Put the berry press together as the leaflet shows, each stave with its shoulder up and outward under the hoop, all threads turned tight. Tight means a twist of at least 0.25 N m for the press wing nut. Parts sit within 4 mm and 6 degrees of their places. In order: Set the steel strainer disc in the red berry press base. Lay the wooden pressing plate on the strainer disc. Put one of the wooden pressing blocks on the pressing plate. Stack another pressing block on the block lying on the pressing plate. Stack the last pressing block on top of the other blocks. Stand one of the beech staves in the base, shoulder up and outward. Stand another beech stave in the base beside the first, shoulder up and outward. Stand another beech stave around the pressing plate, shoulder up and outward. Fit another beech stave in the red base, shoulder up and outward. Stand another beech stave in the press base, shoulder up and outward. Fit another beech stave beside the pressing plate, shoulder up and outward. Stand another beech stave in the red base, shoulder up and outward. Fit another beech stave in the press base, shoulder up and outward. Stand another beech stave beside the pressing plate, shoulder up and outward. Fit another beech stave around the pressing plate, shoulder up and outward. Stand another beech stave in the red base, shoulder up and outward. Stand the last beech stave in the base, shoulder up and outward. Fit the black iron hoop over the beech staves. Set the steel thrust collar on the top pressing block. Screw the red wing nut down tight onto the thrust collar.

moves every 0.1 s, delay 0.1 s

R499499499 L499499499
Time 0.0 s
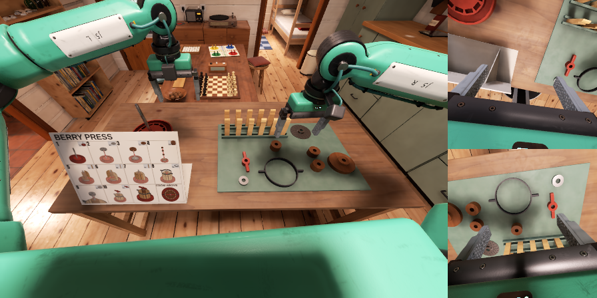C552 R558589331500600499400500492110e645546300 L467577361499600500600501508110e388536313

R499497499 L496499493
R500494499 L490499485
R500491498 L482499475
R499490498 L475499466
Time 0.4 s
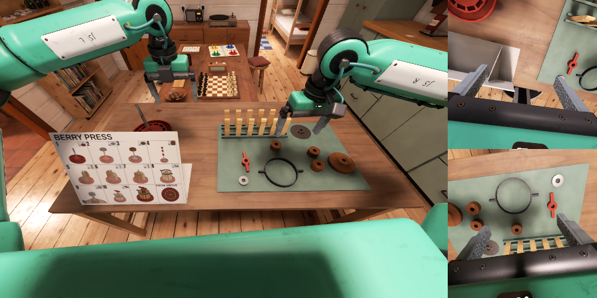C552 R558588331500600499400500492110e645545299 L464577357499600500600501508110e385537311

R498490498 L470499458
R499491499 L466499452
R499491499 L463499449500499500500e461504461
R500490499 L463499448e461505457
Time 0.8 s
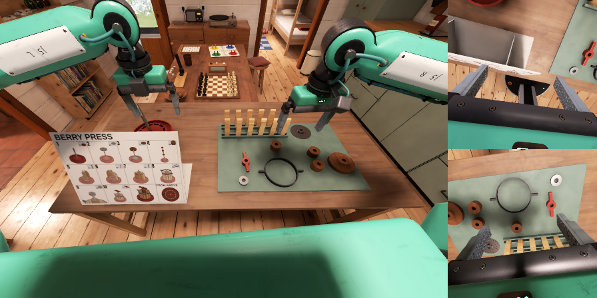C552 R558584331500600499400500492110e645544300 L449577336500600501600500508110e367539295

R500490498 L463499448499499500500e464507455
R500490499 L464499448e466508452
R499491499 L466499452
R499492499 L469499456
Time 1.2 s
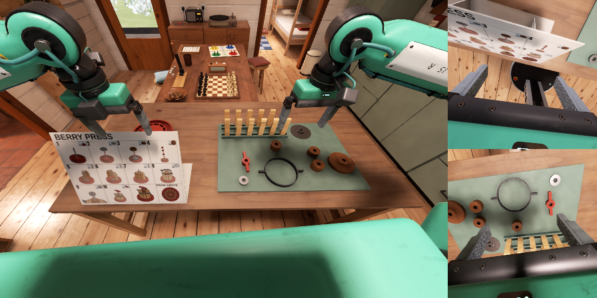C552 R558580331500600499400500492110e645543300 L436577318500600501600500509110e356541280

R500493499 L474499463499500500500
R501494499 L479499469
R501495499 L484499476
R500495500 L488499483
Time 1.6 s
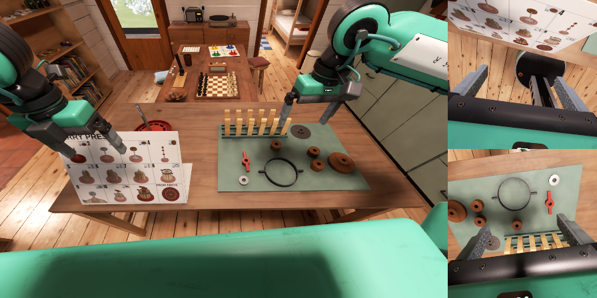C552 R558577331500600499400500492110e644541300 L425577303500600501600500509110e346546260

R500496500 L494499490
hold
L500499498
hold
hold
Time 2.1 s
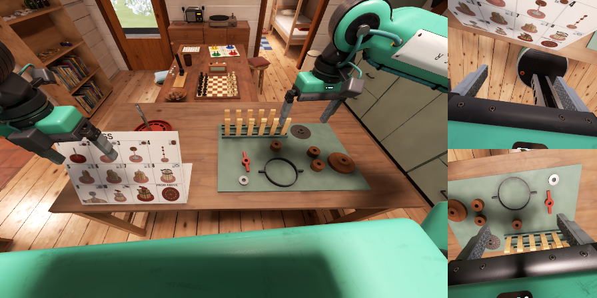C552 R558577331500600499400500492110e644541301 L423577300500600500600500509110e345547257

hold
R500499498
R501499497 L500499498
hold
hold
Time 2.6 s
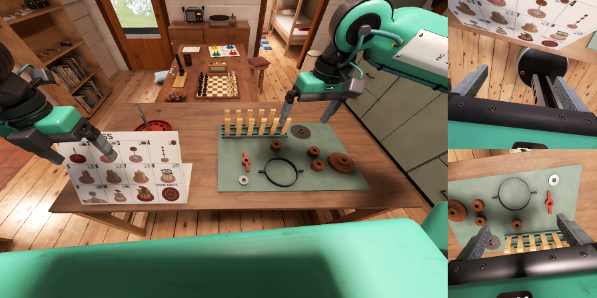C552 R558577331500600499400500492110e644541300 L423577300500600500600500509110e345547257

R500499499
hold
B500501500
B502506499
L500499499 B504516498
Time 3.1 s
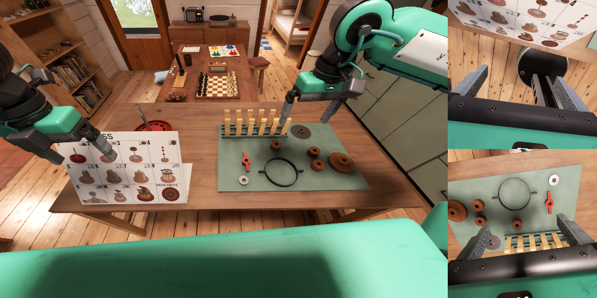C552 R558577331500600499400500492110e643541301 L423577300499600500600500509110e344547257

B507527498
B509537497
B512545496
B514553495
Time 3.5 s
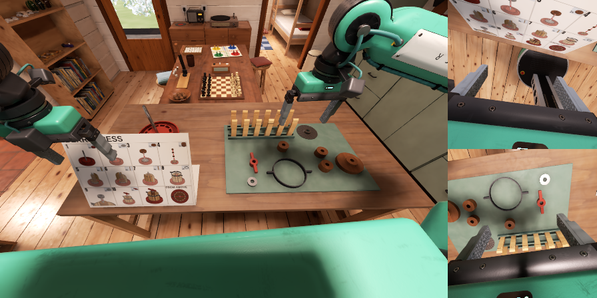C552 R557576331500600499400500492110e643541301 L423577300500600500600500509110e344547257

B516559494
B517564493
B517566493
B517567494
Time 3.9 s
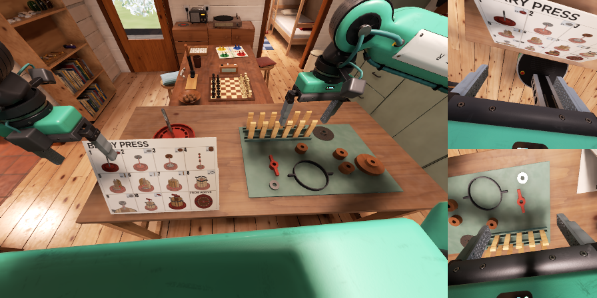C552 R558577331500600499400500492110e644541300 L423577300500600500600500509110e344547257

B517566494
B517563494
B515557495
B513551495
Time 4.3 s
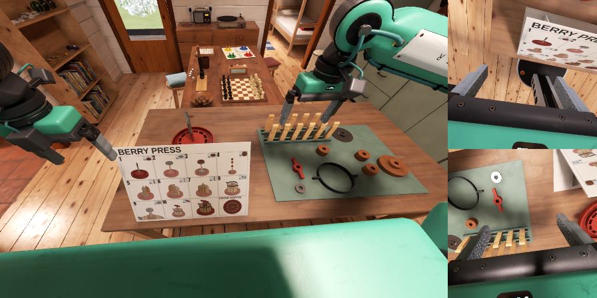C552 R558576331501600499400500492110e648541300 L423577300500600500600500509110e348547256

B511543496
B509534497
B506524498
B503513498
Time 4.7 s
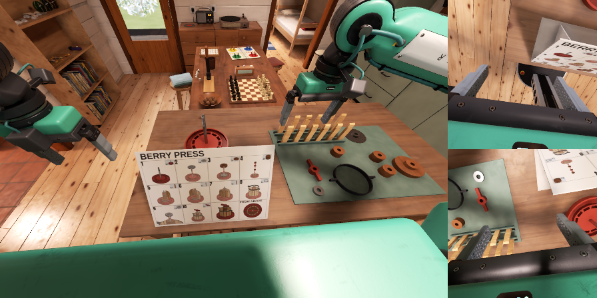C552 R558576331501600499400501492110e646541300 L423577300500600500600500509110e347547256

hold
hold
hold
hold
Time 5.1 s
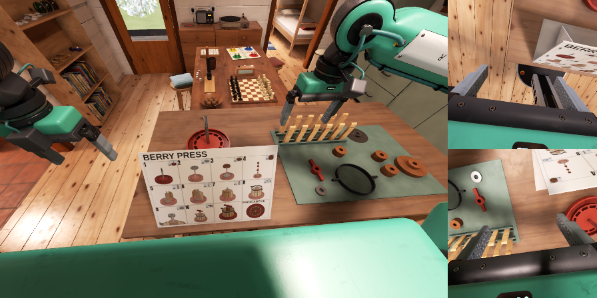C552 R558576331500600499400500492110e644541300 L423577300500600500600500509110e344547257

hold
R509501502500501500500
R522504506500502500500
R535506511498505500500
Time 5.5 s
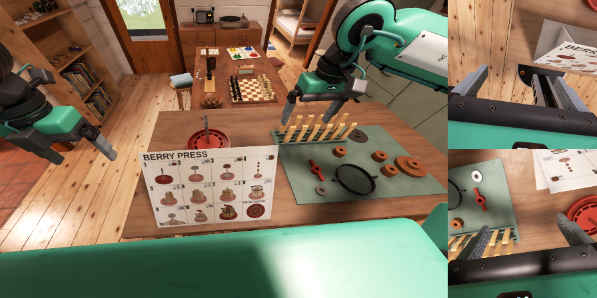C552 R562577332500600499400500493110e647543298 L423577300500600500600500509110e345547257

R542508515496510500500
R549510518494517500500 L501499499
R555511520493524501500e516511474
R557512521491529502500e514510476
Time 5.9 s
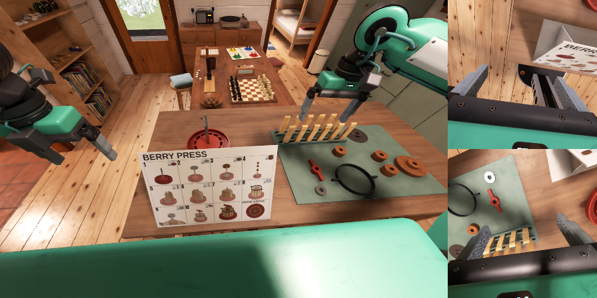C552 R582581340498600491401500517110e653548287 L423577300500600500600500509110e345547257

R557512521491531503500e510508481
R555514521491531503500
R553514520492531504500
R551514519493531505500
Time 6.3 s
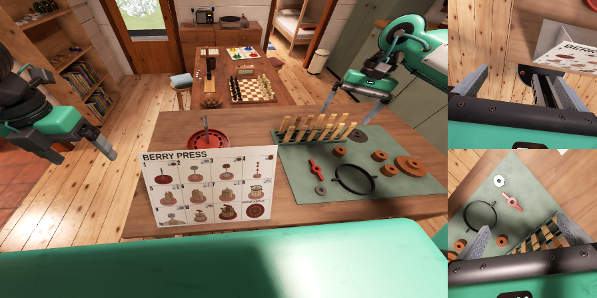C552 R605587350486597481419500558110e657552280 L423577300500600500600500509110e345547257

R550514519494531506500
R548514519495531506500
R546514519496531506500
R544514518497532507500
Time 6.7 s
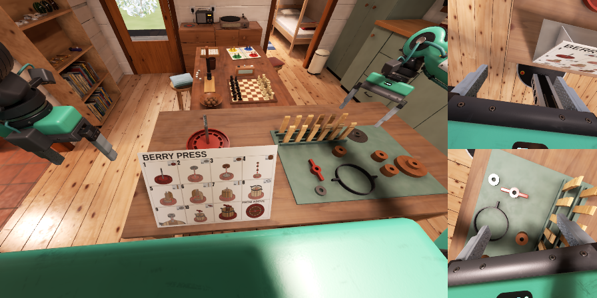C552 R623593358471594482448500585110e659555277 L423577300500600500600500509110e344547257

R543515517498532507500
R542515517499532507500
R540515517500532507500
R538516516501532507500
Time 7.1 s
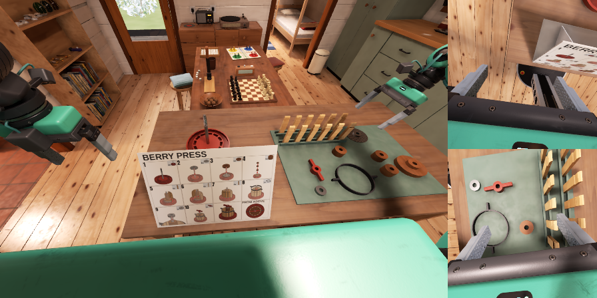C552 R643601366454589498497500600110e660558274 L423577300500600500600500509110e344547257

R537517516502532507500
R536517516502532506500
R535517516503532506500
R533518516504532506500
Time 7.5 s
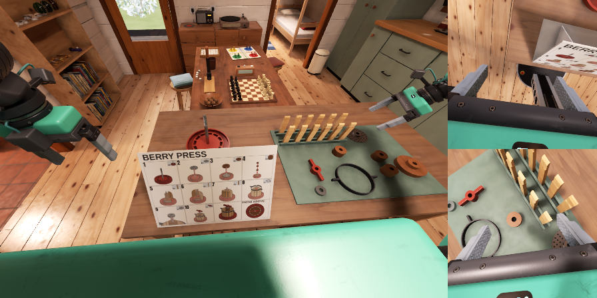C552 R659609373450584523542501591110e661560270 L423577300500600500600500509110e344547257

R532519515505532505500
R530520515505532504500
R530521515506532504500
R528523515506532504500
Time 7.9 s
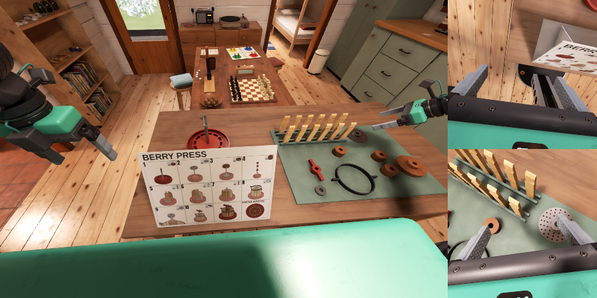C552 R671617379459579546575500566110e662562266 L423577300500600500600500509110e344547257

R526525514506532503500
R523529513506529502500
R521531513506525501500e499503506
R516531512505518501500e498504514
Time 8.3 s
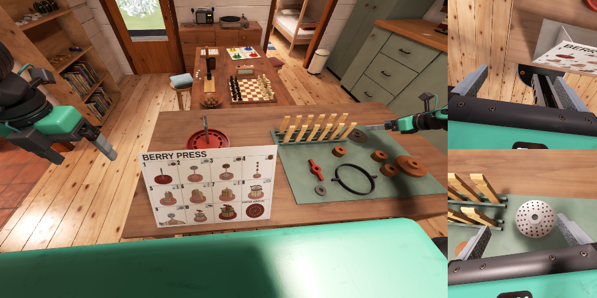C552 R684631385483573566597500525110e662564264 L423577300500600500600500509110e344547257

R510528510503511500500
R505523506502506500500
R502517503501503500500
R500509501
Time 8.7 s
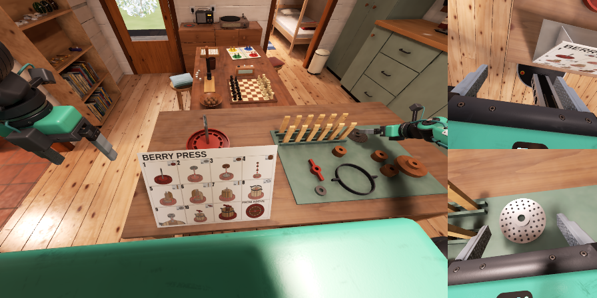C552 R688641388490571570599500514110e661566269 L423577300500600500600500509110e344547257

hold
hold
R499498499
hold
hold
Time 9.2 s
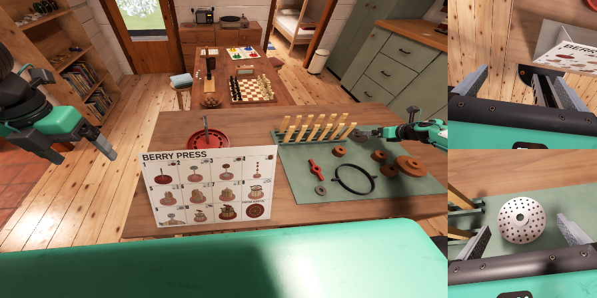C552 R688642389490571570599500514110e661567270 L423577300500600500600500509110e344547257

R499498499
R498497500
hold
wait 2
R497505504500500500460
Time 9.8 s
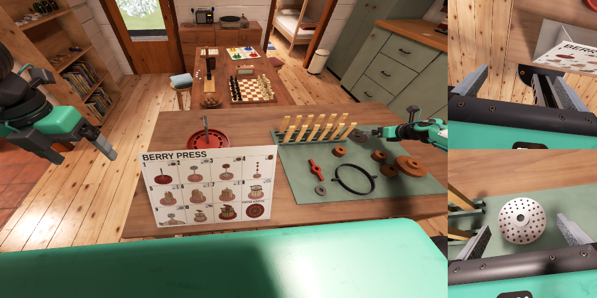C552 R687642389490571570599500514110e661566270 L423577300500600500600500509110e344547257

R495512509500500500460
R493518514500500500460
R494519515500500500474
R496517514
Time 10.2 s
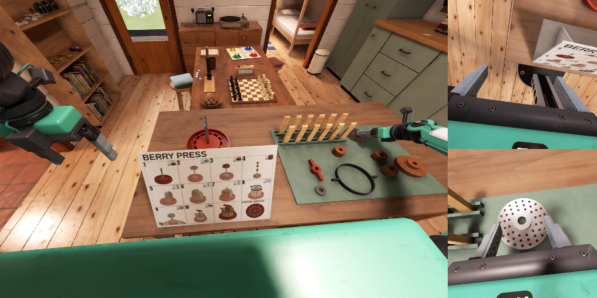C552 R685648393490571570599500514060e658571277 L423577300500600500600500509110e344547257

R498512510
R499507506
R499503503500500499460
R499500500500500499460
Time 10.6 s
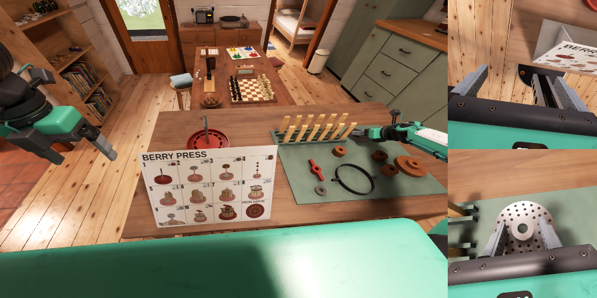C552 R685653397490571570599500514052e656574281 L423577300500600500600500509110e344547257

R499499499500500500463
hold
R499497499
R501488500
R504476500
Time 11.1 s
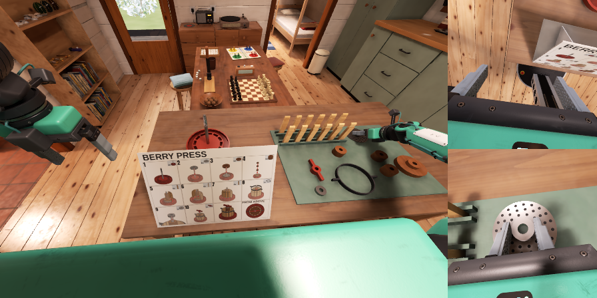C552 R685653398490571570599500514037e656573282 L423577300500600500600500509110e344547257

R505460499501497500500
R503448497501494500500
R493441496501489500500
R480440494500484500500
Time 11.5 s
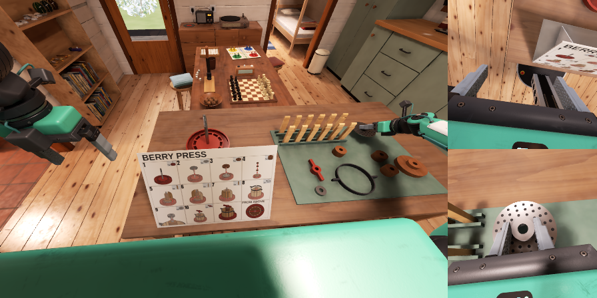C552 R686637397486571569598500520037e658567277 L423577300500600500600500509110e344547257

R465445493500479500500
R454452491500476500500
R445460490501474500500e503490494
R441467488501474501500e502492497
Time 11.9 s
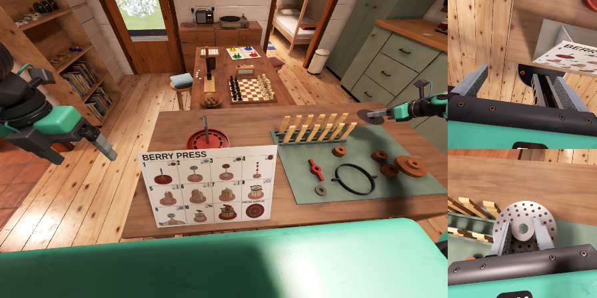C552 R671616394466571561587500549037e660562272 L423577300500600500600500509110e344547257

R438473488500475501500e501495500
R436477488500475500500e499497503
R434480488500476500500e497497506
R434483488500476501500e496497509
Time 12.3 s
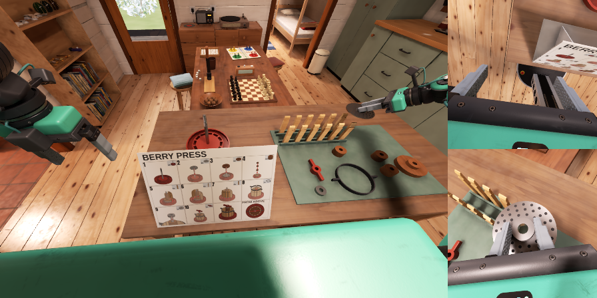C552 R646605390447571546565500576037e660560272 L423577300500600500600500509110e344547257

R433486488500477501500e496498513
R433488488500478500500e494497516
R432489488500479500500e494498517
R433490488500479501500e492498519
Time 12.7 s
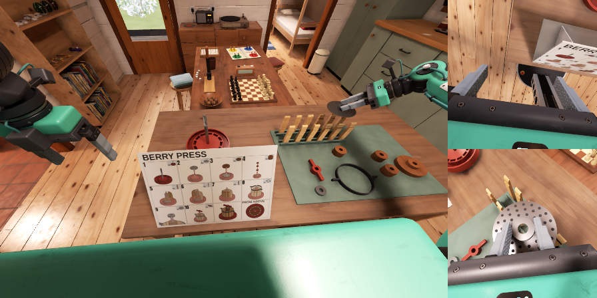C552 R619600384435571526537500593037e659558277 L423577300500600500600500509110e344547257

R433492488500480501500e490497524
R433493488500481501500e489497525
R433494488500482500500e487498527
R434495488501483500500e485497529
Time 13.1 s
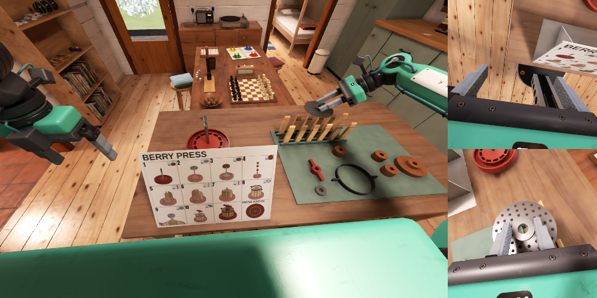C552 R591598379430571507510500600037e654558286 L423577300500600500600500509110e344547257

R434495488500484501500e483497530
R434495488500484501500
R434496488500485500500
R435497488500486500500
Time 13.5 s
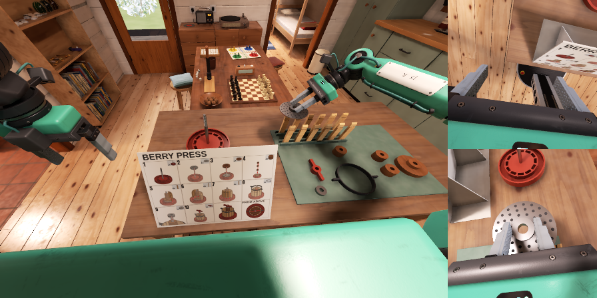C552 R564596374430571490485500599037e646556299 L423576300500600500600500509110e345547257

R435497488500486501500e471497536
R435497488500486501500e467496537
R435497488500487500500e463496537
R436497488500489500500
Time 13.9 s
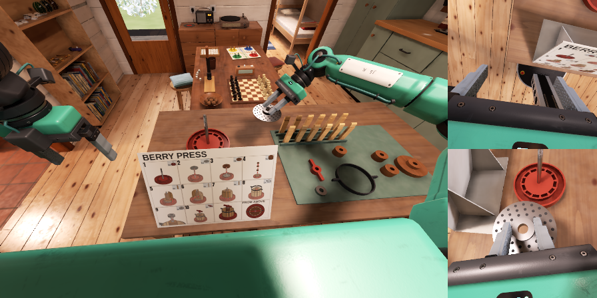C552 R536596369434571475466500594037e633555314 L423576300500600500600500509110e345547257

R441496488501491501500
R447496489501493501500
R456496490
R464495491500498500500e475495516
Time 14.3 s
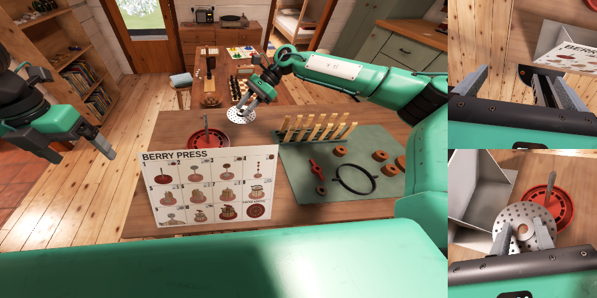C552 R515595365437571468455500589037e623554323 L423576300500600500600500509110e345547257

R475495493
R482495495
R492497497
R498497499500500501500
